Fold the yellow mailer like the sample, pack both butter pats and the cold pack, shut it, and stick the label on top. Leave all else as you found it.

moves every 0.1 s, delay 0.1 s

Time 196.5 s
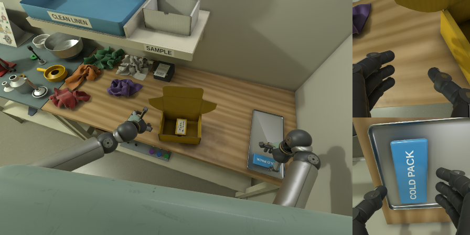C559 R617695309507600498531500595073t500454645i523544646m500545646r477545647e568636235 L459684355506577564580535452050t500535645i523467647m500467646r477468646e389614263 E508559

R501516499501500502500t500501500i500499500m500499500r500499500
R501516499501500502500t500499500
R500513498
R500509499
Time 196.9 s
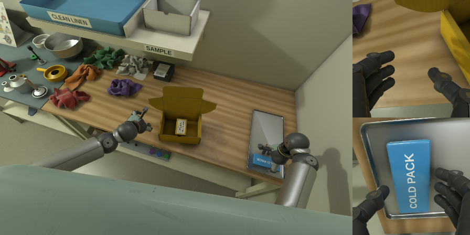C559 R618702308504600499531500595068t500457645i523542646m500543646r477543647e570636235 L459684355505577564580535452050t500535645i523467647m500467646r477468646e389614263 E508559

R500505499
hold
hold
Rt500503500i500496501m500496500r500497500
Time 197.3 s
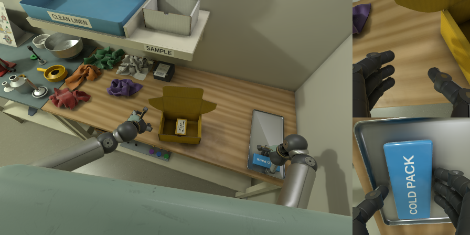C559 R618704308504600499531500595069t500456645i523542646m500543646r477543647e572636235 L459684355506577564580535452050t500535645i523467647m500467646r477468646e389614263 E508559

Rt500507500i500493501m500493500r500493500
Rt500510500i500490500m500490500r500490500
Rt500501500i500499500m500499500r500499500
Rt500504500i500497500m500498500r500498500
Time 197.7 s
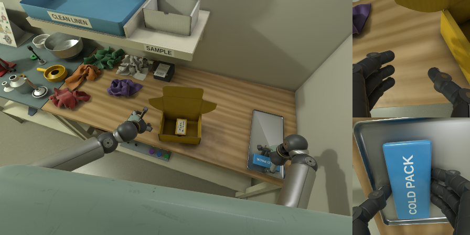C559 R618704309504600500531499595056t500462645i523537646m500536647r477536647e572636234 L459684355506577564580535452050t500535645i523467647m500467646r477468646e389614263 E508559

Rt500507499i500497500m500496500r500497500
Rt500510499i500495500m500494500r500495500
Rr500496499
Rt500509498i500493499m500494499r500495499
Rm500493499
hold
Ri500494500m500494499e507499504
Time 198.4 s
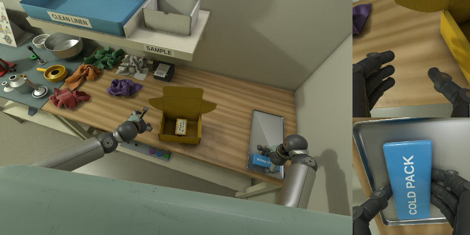C559 R618704309504600499531499595054t500464645i523535646m500535647r477535647e572636234 L459684355506577564580535452050t500535645i523467647m500467646r477468646e389614263 E508559

Re511498505
Re511498505
Re512497506
Re512497506
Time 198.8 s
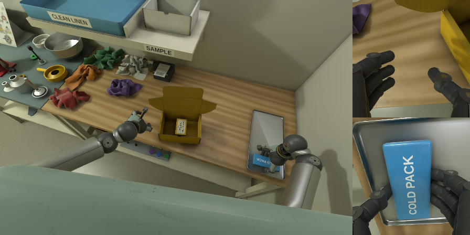C559 R618704308504600499531499595054t500464645i523535646m500535647r477535646e575635236 L459684355506577564580535452050t500535645i523467647m500467646r477468646e389614263 E508559

R500500499
R500499499
R499496499
R499491500500500500500
